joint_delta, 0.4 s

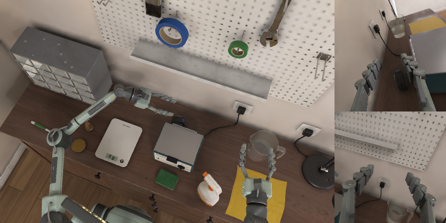R joints 29 134 -13 108 -13 15 -33, 550 -408 439, 97 21 -9, 21 -98 -1, 78. L joints 90 30 -71 67 -50 57 -56, 711 -29 192, 19 -91 -38, -98 -15 -12, 52. Torso joints 283. Camera 142 -235 1442, 39 15 -91, 36 -93 0

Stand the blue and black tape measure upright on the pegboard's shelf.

R501500500500500501500500 L470432494373519583447500
